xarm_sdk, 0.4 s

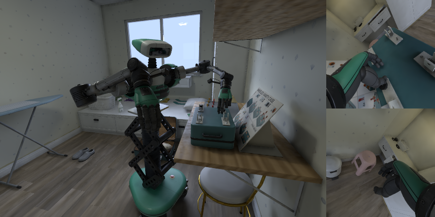R 423 -491 1116, 1 1 -100, 82 -57 0, 42, tips 15 18 125, 21 75 125, 4 76 125, -12 76 122, -28 78 109. L 500 70 1016, 0 -1 -100, -22 97 -1, 36, tips 17 -24 124, 24 -75 126, 6 -75 125, -10 -40 66, -21 -39 59. Base. Camera 753 -880 1336, -56 77 -30, 81 58 -4
right.set_servo_cartesian([422.6, -491.5, 1115.7, 179.9, -0.7, 55.2])
right.set_gripper_position(372)
right.move_thumb(15.0, 18.3, 124.5)
right.move_index(21.0, 74.8, 124.8)
right.move_middle(4.1, 75.8, 125.0)
right.move_ring(-12.4, 76.3, 121.8)
right.move_little(-27.6, 77.8, 109.1)
left.set_servo_cartesian([500.3, 70.3, 1015.9, -179.5, -0.3, -167.0])
left.set_gripper_position(315)
left.move_thumb(17.0, -24.5, 123.6)
left.move_index(24.2, -74.9, 125.6)
left.move_middle(6.4, -75.2, 124.9)
left.move_ring(-9.7, -40.5, 65.7)
left.move_little(-21.5, -39.2, 59.2)
base.move(0.0, 0.0, 0.0)

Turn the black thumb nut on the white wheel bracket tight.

right.set_servo_cartesian([422.8, -489.9, 1116.3, 179.9, -0.6, 55.2])
right.set_gripper_position(373)
right.move_thumb(15.0, 18.7, 123.8)
right.move_index(21.0, 75.0, 124.8)
right.move_middle(4.1, 75.9, 125.0)
right.move_ring(-12.5, 76.5, 121.7)
right.move_little(-27.5, 77.6, 109.1)
left.set_servo_cartesian([506.8, 103.2, 1013.6, -179.5, -0.5, -166.8])
left.set_gripper_position(409)
left.move_thumb(16.6, -13.8, 125.2)
left.move_middle(6.4, -75.3, 124.9)
left.move_ring(-9.7, -40.6, 65.8)
left.move_little(-21.4, -38.9, 59.4)
base.move(-0.1, 0.0, 0.0)
